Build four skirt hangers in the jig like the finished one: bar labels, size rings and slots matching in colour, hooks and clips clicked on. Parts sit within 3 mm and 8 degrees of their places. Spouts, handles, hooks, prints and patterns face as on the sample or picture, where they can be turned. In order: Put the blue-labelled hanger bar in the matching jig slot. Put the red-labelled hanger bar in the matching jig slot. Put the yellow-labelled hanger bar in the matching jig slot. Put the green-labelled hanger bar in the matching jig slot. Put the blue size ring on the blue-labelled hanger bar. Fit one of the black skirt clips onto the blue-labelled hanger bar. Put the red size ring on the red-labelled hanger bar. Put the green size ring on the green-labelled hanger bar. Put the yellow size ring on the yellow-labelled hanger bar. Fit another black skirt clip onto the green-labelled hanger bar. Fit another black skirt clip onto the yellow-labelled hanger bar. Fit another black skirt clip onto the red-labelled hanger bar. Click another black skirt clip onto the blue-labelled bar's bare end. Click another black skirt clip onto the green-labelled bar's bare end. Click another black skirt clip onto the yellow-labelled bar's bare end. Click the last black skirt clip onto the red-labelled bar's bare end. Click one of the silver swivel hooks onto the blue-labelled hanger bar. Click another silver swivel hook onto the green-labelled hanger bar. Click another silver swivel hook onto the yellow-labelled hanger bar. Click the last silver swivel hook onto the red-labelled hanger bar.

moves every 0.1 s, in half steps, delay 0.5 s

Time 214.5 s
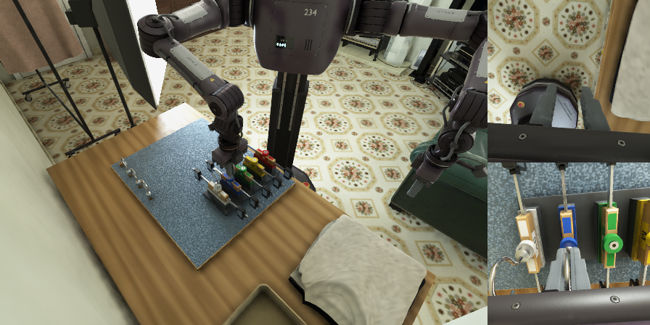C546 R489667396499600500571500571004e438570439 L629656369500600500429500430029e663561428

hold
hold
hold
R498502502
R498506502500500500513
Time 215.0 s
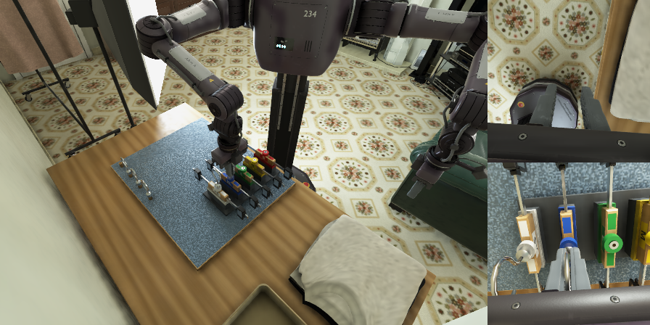C546 R489666396499600502571499571004e438570439 L629656369500600500429500430029e664561429

hold
hold
hold
hold
hold
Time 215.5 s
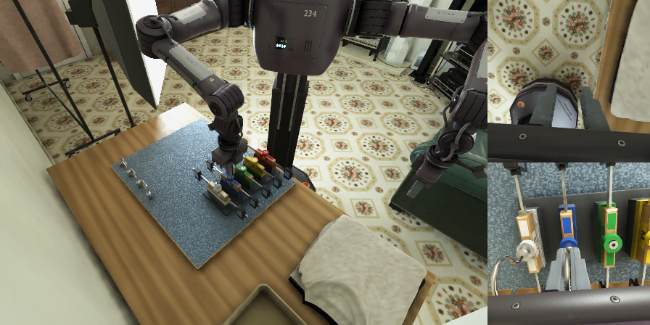C546 R489667396499600502571500571004e438570439 L629656369500600500429500430029e664561429

R499500504
R492496511
R484490519
R467482532e471482529
R449478538500500500505
R426480523
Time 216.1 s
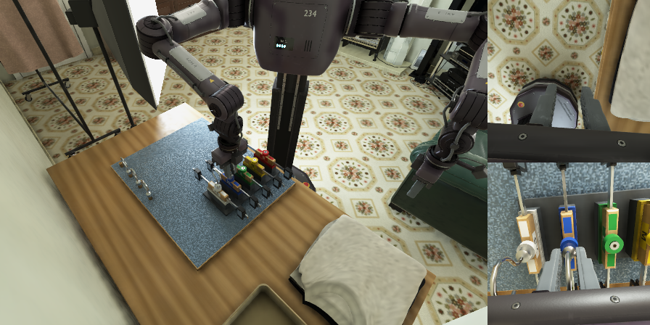C546 R489667396499600501571500571017e438570439 L629656369500600500429500430029e664561429

R405486503
R396494488
R395496482
R398496479498500500500e484488527
R398498479
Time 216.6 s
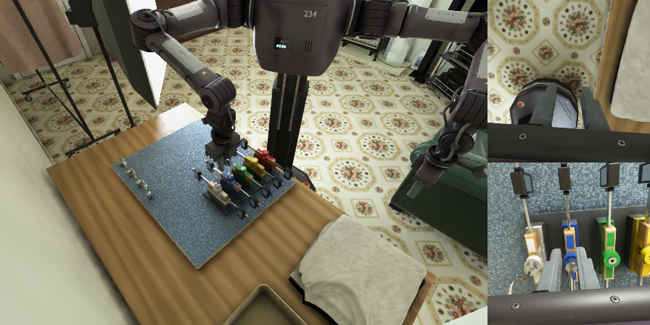C546 R482664402499600501571500571017e432567446 L629656369500600500429500430029e664561429

R401500477
R399504477
R401504475
R403506476
R415508478498500500500
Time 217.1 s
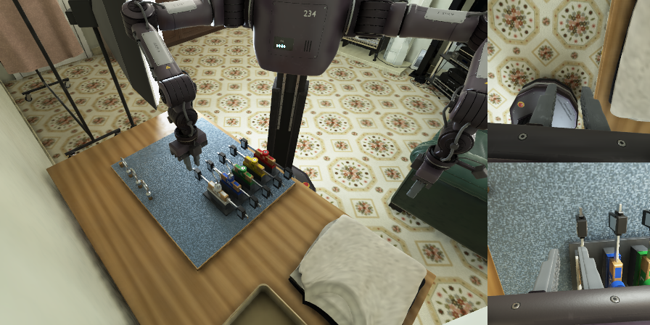C546 R452662397500600501571500571022e423564460 L629656369500600500429500430029e664560429

R430512483
R453514490
R475512495
R490506498
hold
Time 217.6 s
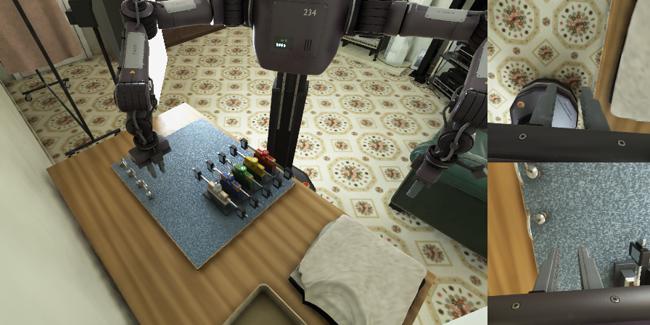C546 R424663390500600501571500571022e424565458 L629656369500600500429500430029e664560429

hold
hold
R502498502
hold
R502506502
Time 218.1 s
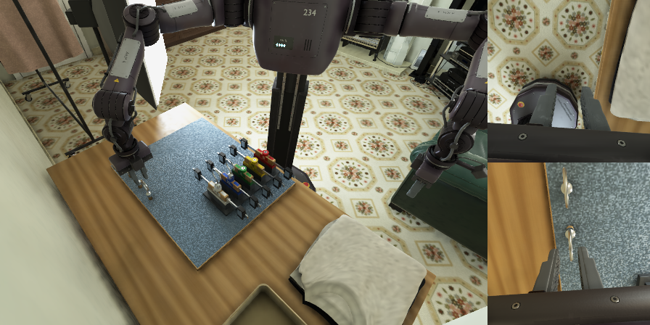C546 R415666388500600500570500571022e425567455 L629656369500600500429500430029e664560429

R501520504500502500500
R503536505
R503548505e512522482
R502554502e517522479
R502552502
R502544502
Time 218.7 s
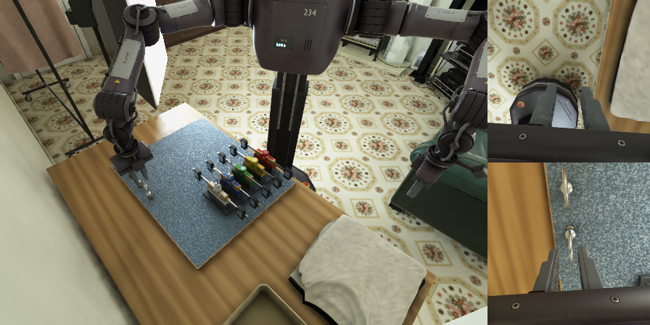C546 R415668388500600500571500570022e425568455 L629656369500600500429500430029e664560429

R500530502
R500514502
R501504504
hold
R500498502
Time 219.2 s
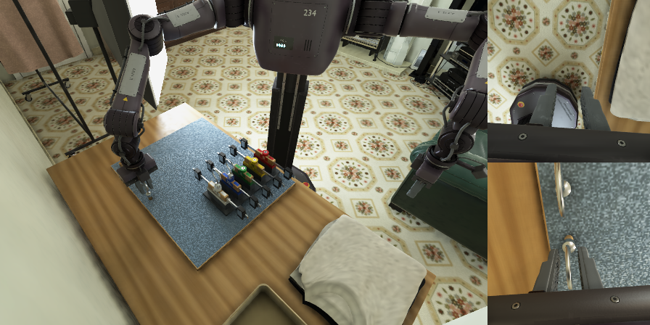C546 R416681388500600501571500570022e428573452 L629656369500600500429500430029e664560429

R500498502500500500478
hold
hold
hold
hold
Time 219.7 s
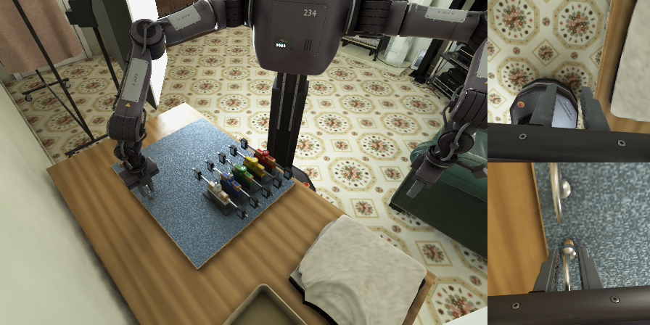C546 R416685388500600500571500570022e429576451 L629656369500600500429500430029e664560429

hold
hold
hold
hold
hold
R500490502
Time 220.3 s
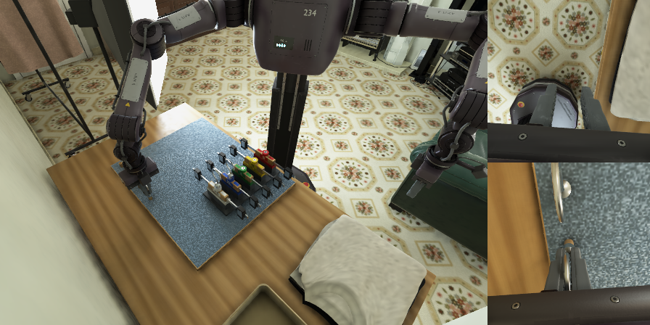C546 R416684388500600500571500570004e429576451 L629656369500600500429500430029e664560429

R504476503
R518456514498500500500
R537444528
R558446543498500498500
R577456553497500495500
R589464551497500495500
R596470549499500496500e488486530
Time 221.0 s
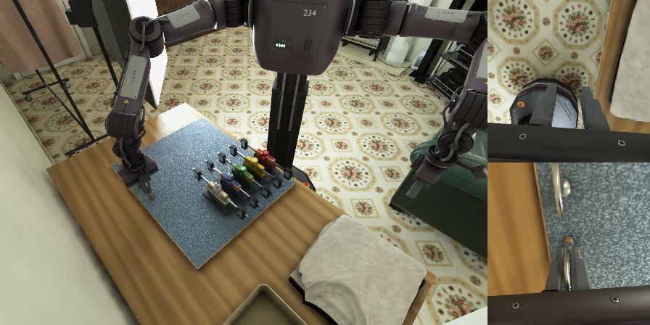C546 R417679389500600500571500570004e426573454 L629656369500600500429500430029e664560429

R600474541499500496500
R601476536497500495500
R604478530497500495500
R605482526497500495500
R607486518497500495500e512496464
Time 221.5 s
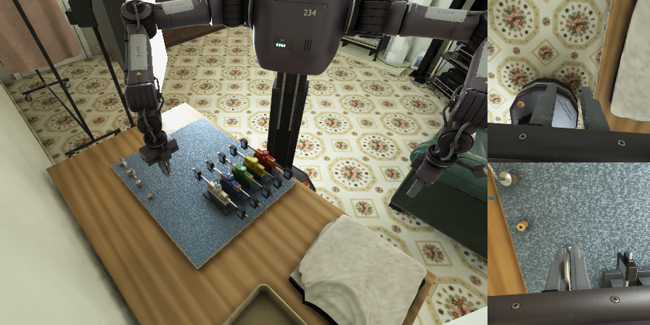C546 R439668402502600497571500570004e419567469 L629656369500600500429500430029e664560429

R608488510497500495500
R608488502496498497500
R609492498497498495500
R597496494497500495500
R581502493
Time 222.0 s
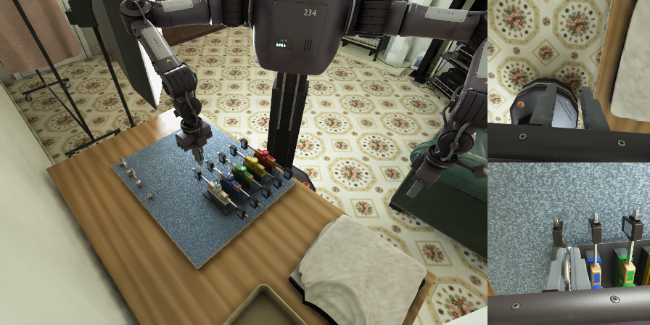C546 R468662409506600494571500570004e420566467 L629656369500600500429500430029e664560429

R555506493498500498500e534504454
R529508496
R510506500
R502502502498500500500
hold
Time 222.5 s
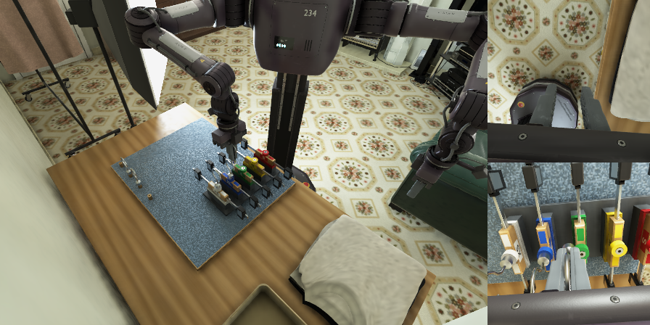C546 R496661408509599492571500571004e429569449 L629656369500600500429500430029e664560429

hold
R498502502
R498508500
R498510502
R498508502
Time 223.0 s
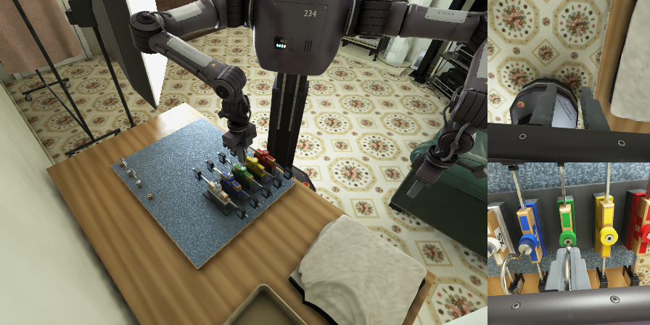C546 R500662407509599491571500570004e432569446 L629656369500600500429500430029e664561429

R495504505
R492502507
R495504505502500500500
R497504504504500503500
R500504500509500508500
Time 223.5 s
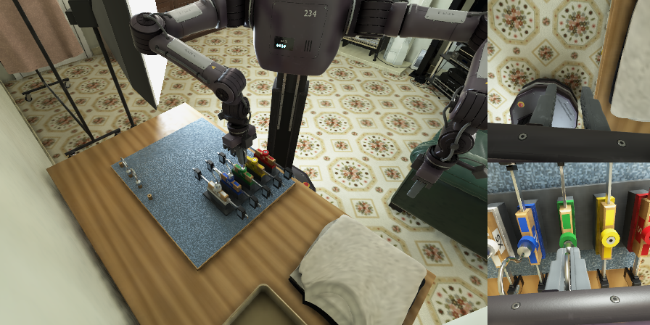C546 R500664407509599491571500571004e432570446 L629656369500600500429500430029e664561429

R502506498514500513500
R502506498512500513500
R502504498508500510500
R500502502
R500500502
